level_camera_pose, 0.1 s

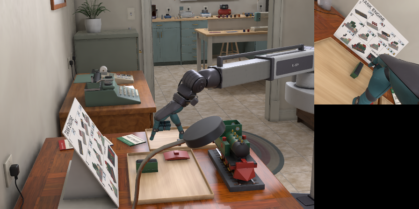R 16 526 1460, 1 100 0, -100 1 -10, 62, tips 15 -8 122, 15 101 119, 7 36 87, -9 32 78, -18 32 70. Base. Camera 659, -1 26 96, 100 3 0
R504632615501600500400501490062t500500500i500500500m500500500r500500500l500500500 B500500500

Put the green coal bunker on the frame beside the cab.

R493638612500600500400500490062r500500499l501500500
